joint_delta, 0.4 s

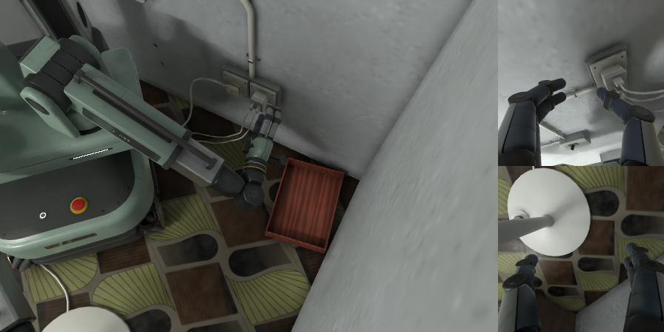R joints -19 82 197 0 -82 -71, 627 31 263, 0 0 -100, 0 100 0, 126, tips 0 -75 146, 12 74 147, -12 74 147. L joints 47 64 81 -83 -104 91, 142 611 369, -88 47 0, -20 -39 -90, 45, tips 0 31 145, 12 -30 146, -12 -30 146. Torso joints 84. Camera 679 419 1277, -40 10 -91, 29 96 -2

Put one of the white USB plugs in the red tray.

R500501500500499500500 L500500500500500500501t500500500i500500500m500500500 T452
